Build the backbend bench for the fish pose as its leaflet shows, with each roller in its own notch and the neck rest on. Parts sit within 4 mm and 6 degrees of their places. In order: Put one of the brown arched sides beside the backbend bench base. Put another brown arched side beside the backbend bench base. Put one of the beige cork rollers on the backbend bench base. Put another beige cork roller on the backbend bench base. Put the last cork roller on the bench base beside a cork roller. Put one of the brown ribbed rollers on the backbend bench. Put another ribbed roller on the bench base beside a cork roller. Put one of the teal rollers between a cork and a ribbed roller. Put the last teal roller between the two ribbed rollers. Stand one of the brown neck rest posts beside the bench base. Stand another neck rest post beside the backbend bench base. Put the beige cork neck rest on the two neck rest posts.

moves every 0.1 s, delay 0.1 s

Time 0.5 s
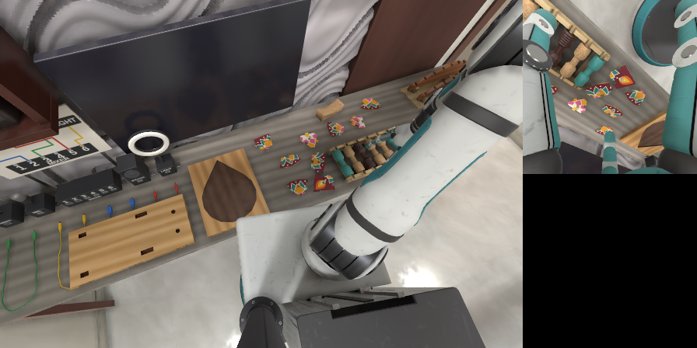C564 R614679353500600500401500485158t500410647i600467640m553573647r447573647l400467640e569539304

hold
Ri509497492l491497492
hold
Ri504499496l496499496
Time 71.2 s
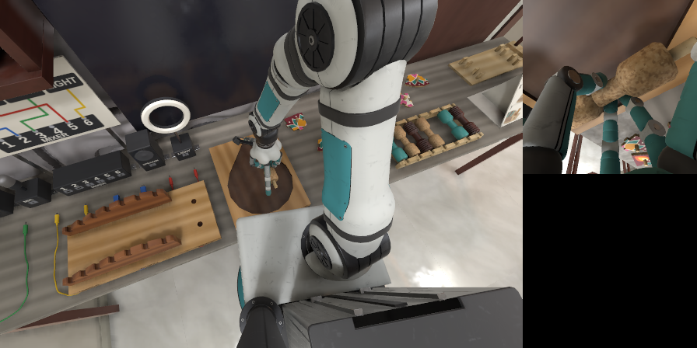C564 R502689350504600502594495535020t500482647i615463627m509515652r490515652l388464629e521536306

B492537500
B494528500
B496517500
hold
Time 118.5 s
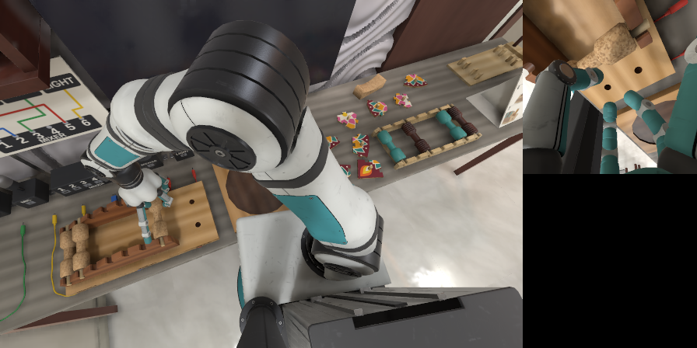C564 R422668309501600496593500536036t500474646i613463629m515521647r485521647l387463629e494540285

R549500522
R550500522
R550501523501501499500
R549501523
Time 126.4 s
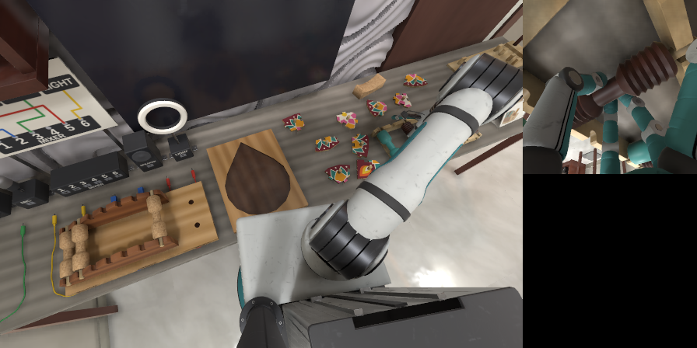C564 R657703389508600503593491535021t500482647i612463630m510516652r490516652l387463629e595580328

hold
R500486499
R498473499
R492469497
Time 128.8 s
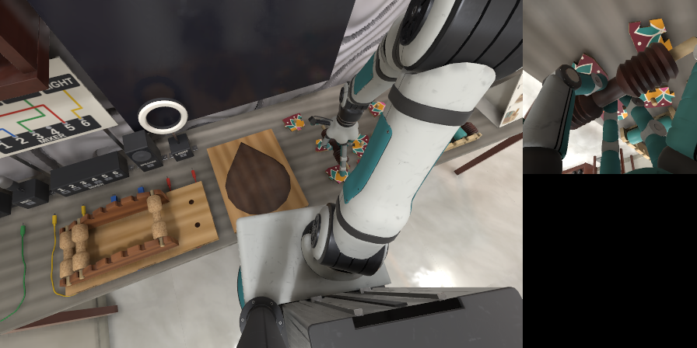C564 R561680363506600502594493535020t500482645i612464629m510515652r490515652l387463629e546534305

R449494486499500502500
R449494485
R450495485
R450495484
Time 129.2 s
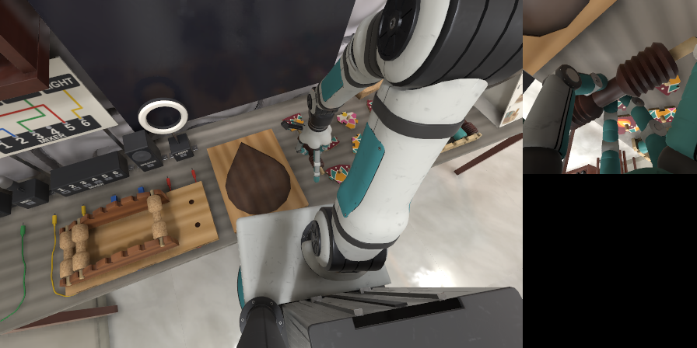C564 R539678357506600502594494535020t500482645i612464629m510515652r490515652l387463629e537531298

R450494483500500502500
R450494483
R450495482
R450495481499500502500
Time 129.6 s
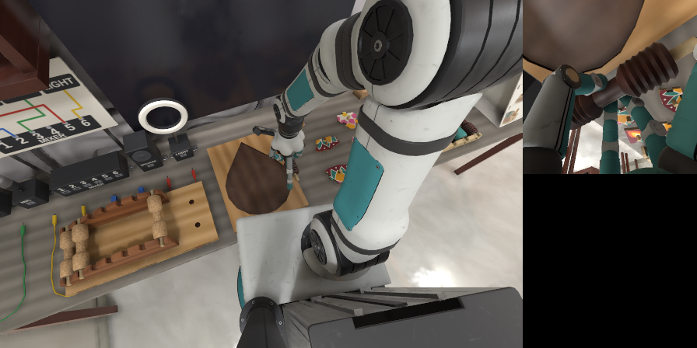C564 R516676350505600502594494535020t500482645i612464629m510515652r490515652l387463629e531530293

R451494481
R452494480
R452494479
R452494478499500502500
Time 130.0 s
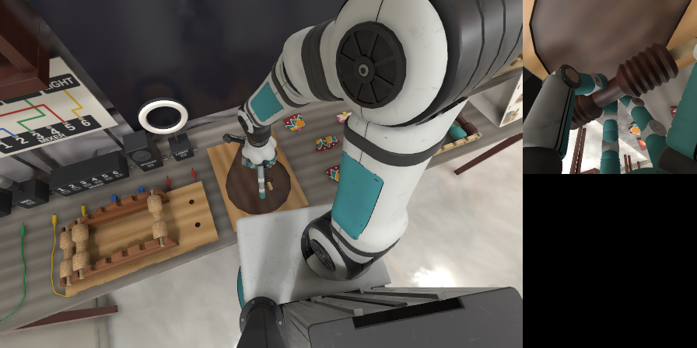C564 R495674341505600502594495535020t500482645i612464629m510515652r490515652l387463629e526530290

R451494478
R452494478
R452494477499500502500
R452494477
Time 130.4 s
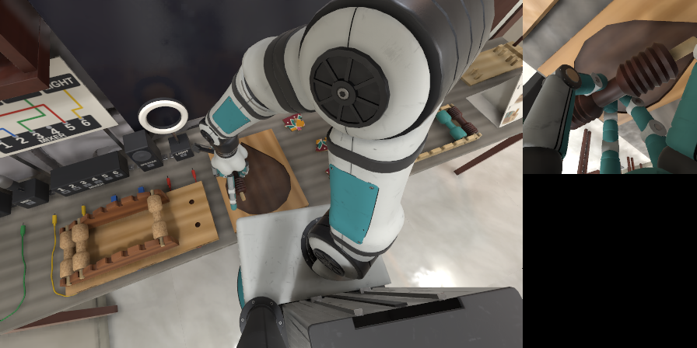C564 R474672332504600501594496535020t500482645i612464629m510515652r490515652l387463629e520530288

R452494477
R452495477
R452495476
R452494476499500502500
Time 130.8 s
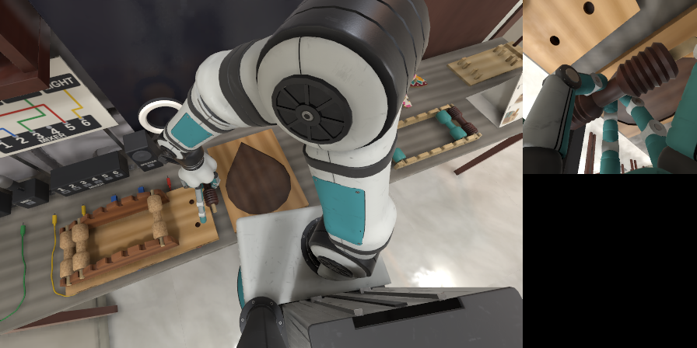C564 R452670321503600501594497535020t500482645i612464629m510515652r490515652l387463629e511532286

R453494476
R453494477
R453494477
R453495477
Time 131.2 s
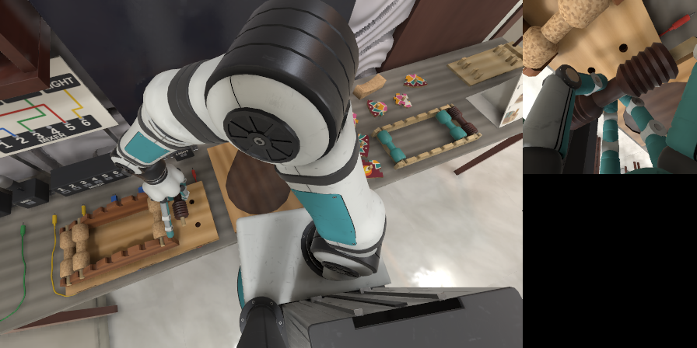C564 R431668311502600500594498535020t500482645i612464629m510515652r490515652l387463629e501536285

R453495476499499502500
R454497476
R456498477500500501500
R460501480
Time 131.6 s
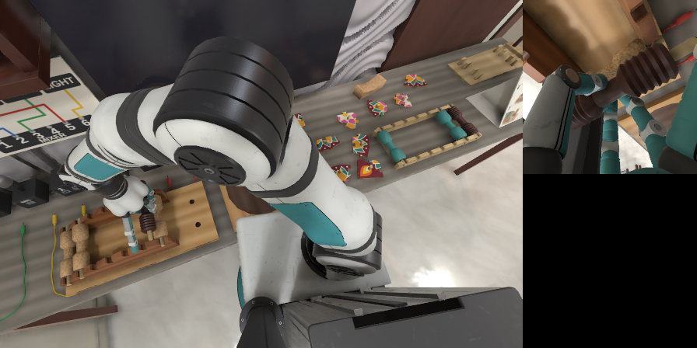C564 R410666301501600500593499536020t500482645i612464629m510515652r490515652l387463629e490543282

R466503483
R474507487
R482509490
R491513495
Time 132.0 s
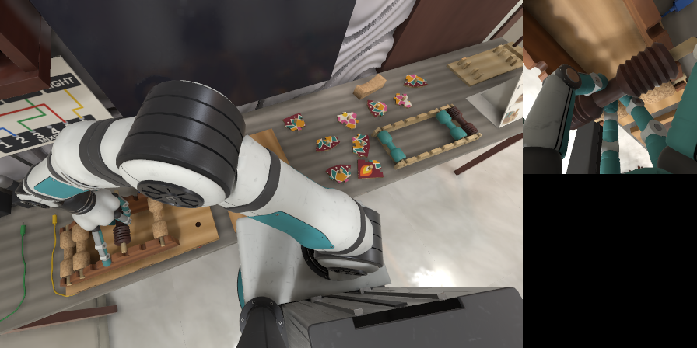C564 R395668293501600500594499535020t500482645i612464629m510515652r490515652l387463629e480550280

R497516498
R500511499
hold
hold
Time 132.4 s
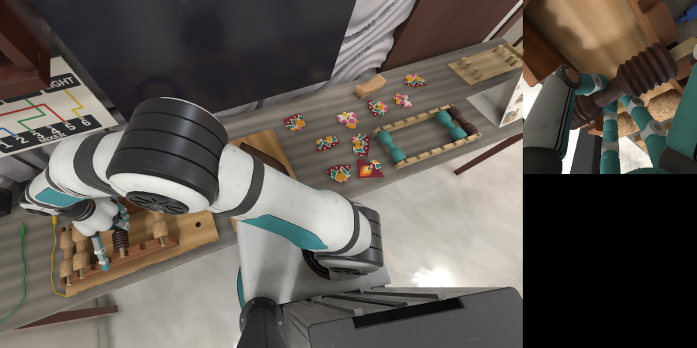C564 R392674292501600500594499535020t500482645i612464629m510515652r490515652l387463629e476554280

hold
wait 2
R502499501
hold
hold
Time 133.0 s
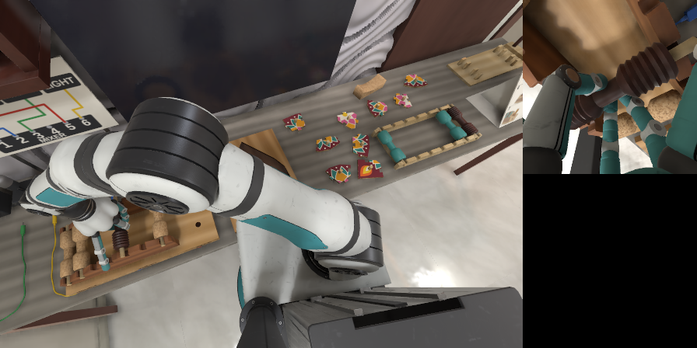C564 R392675292501600500594499535020t500482645i612464629m510515652r490515652l387463629e476554280

hold
R502499500
R503500500499501500500
R503502500
R502503500
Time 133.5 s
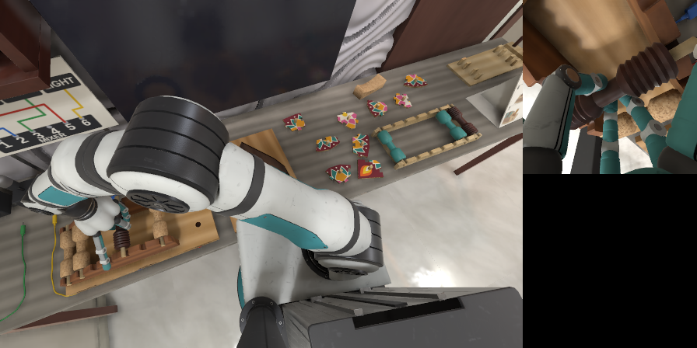C564 R392675292501600499594500534020t500482645i612464629m510515652r490515652l387463629e476554280

R501503500
R501503500
R501503500
R501503500
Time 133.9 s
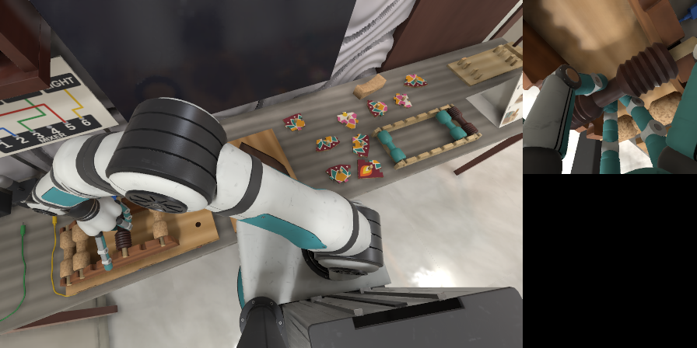C564 R393677292501600499594500534020t500482645i612464629m510515652r490515652l387463629e475555280

R501503500500500501500
R501504500
R502503500
R502503500
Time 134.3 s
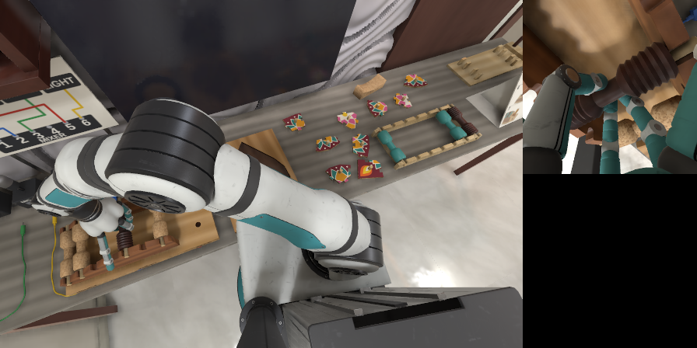C564 R392679292500600499594500534020t500482645i612464629m510515652r490515652l387463629e474556281

R501502500
R501501500
hold
hold
Rt500500501i500501500m498494498r501495498
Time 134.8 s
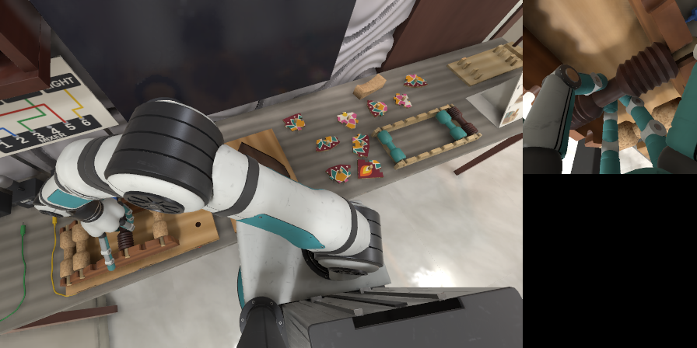C564 R392680292500600499594500534020t500482645i612464629m510515652r490515652l387463629e474556281

Rt500501500i500501500m499500500r500499500
R501498500t500500499i500499500m500501500r499501500
Rt500501498i501499499m501501499r499501499
Rt500500499m501501499r499501499
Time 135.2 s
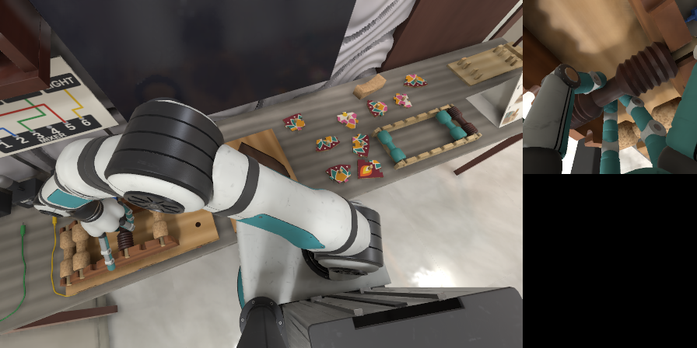C564 R392680292500600499594500534023t500480646i611464629m510516652r490516653l387463629e474556281

Rt500499500m502501500r499501499
R501496500t500495500m504503499r497504499
R501493500t500489500m504504497r495505496
R501487500t500489501i501500500m505506496r495506496
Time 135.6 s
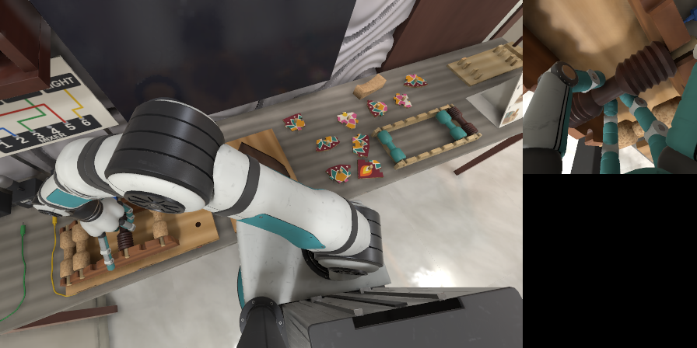C564 R392679292500600499594500534029t500476645i612464629m512518651r488518651l387463629e474556281

R503480500t500494501i500500501m503504497r496504497
R509478503t500499501i500500501m502502499r498501499
R517481508t500501501m501500500r500499500
R528486514t500502501m500499500
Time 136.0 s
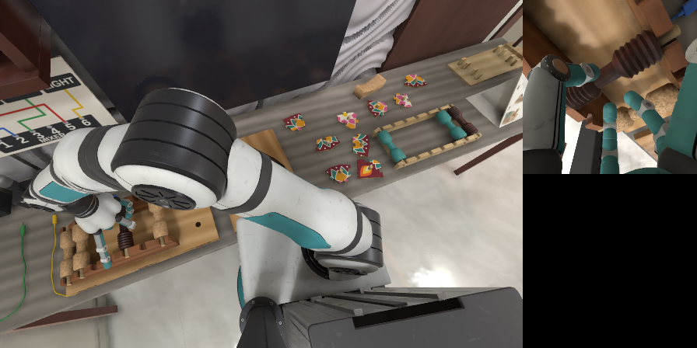C564 R395672293500600499594501534041t500468646i613463629m515522647r484522647l387463629e478552280

R538491518t500503500
R546496522
R549499524t500503499i500500499r500500499
R550500524500500499500t500503500
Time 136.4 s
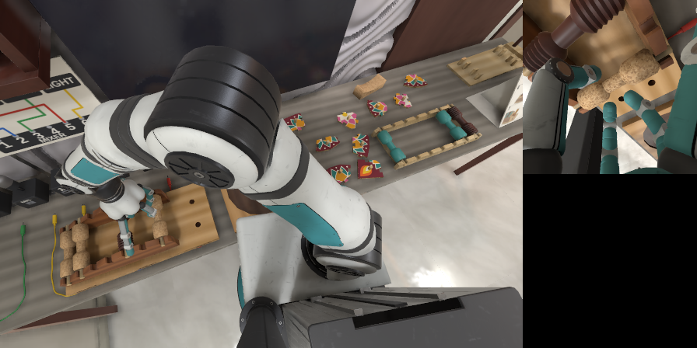C564 R412669302499600499594501534038t500471647i612463630m515521647r485521647l387463629e489543283

R550502524i501500499
R550503524501500499500
R550503524t500501500i502499498
R550503524i504499496
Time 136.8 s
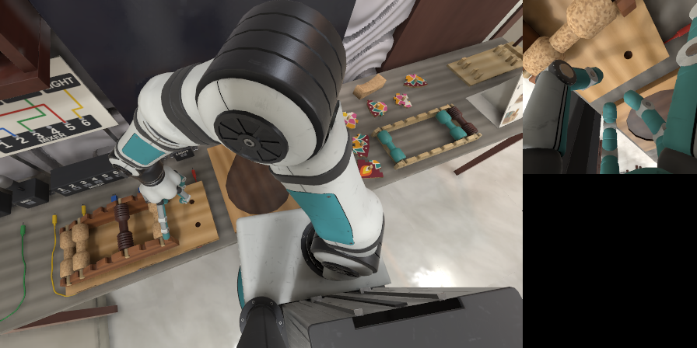C564 R434670312500600499594500534036t500474647i610464632m515521647r485521646l387463629e501537285

R550503524
R550503524501500498500
R550504524
R550504524
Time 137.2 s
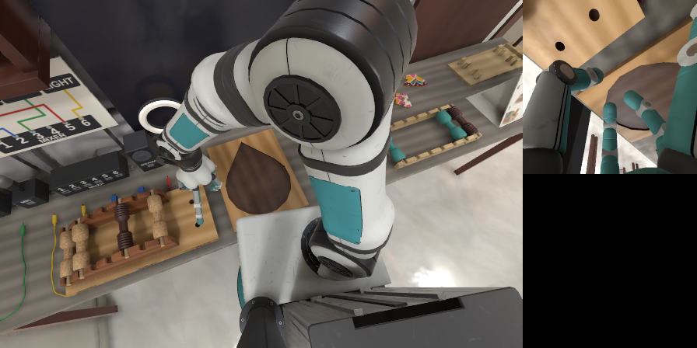C564 R455672323501600500594499534036t500474647i611464631m515521647r485521646l387463629e511533287

R550503524
R550503524
R550503524501500498500
R550504523
